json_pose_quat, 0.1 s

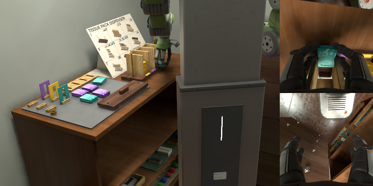R 261 -143 150, 0 0 -100, 0 100 0, 126, tips 18 -74 147, 18 74 147, -18 74 147, -18 -74 147. L 622 130 44, 4 9 -100, -87 50 1, 32, tips 18 24 147, 18 -24 147, -18 -26 147, -18 26 147. Base. Camera -1165 267 672, 91 0 -41, -3 -100 -7
{"right": {"position": [0.261, -0.143, 0.150], "rotation": [0.000, 0.001, 1.000, 0.000], "gripper": 0.126, "thumb": [0.018, -0.074, 0.147], "index": [0.018, 0.074, 0.147], "middle": [-0.018, 0.074, 0.147], "ring": [-0.018, -0.074, 0.147]}, "left": {"position": [0.622, 0.130, 0.044], "rotation": [0.040, -0.500, 0.864, 0.026], "gripper": 0.032, "thumb": [0.018, 0.024, 0.147], "index": [0.018, -0.024, 0.147], "middle": [-0.018, -0.026, 0.147], "ring": [-0.018, 0.026, 0.147]}, "base": [0.000, 0.000, 0.000]}

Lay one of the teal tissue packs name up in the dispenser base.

{"right": {"position": [0.261, -0.144, 0.149]}, "left": {"position": [0.622, 0.131, 0.042], "rotation": [0.042, -0.500, 0.865, 0.025], "thumb": [0.018, 0.025, 0.147], "middle": [-0.018, -0.024, 0.147], "ring": [-0.018, 0.024, 0.146]}}
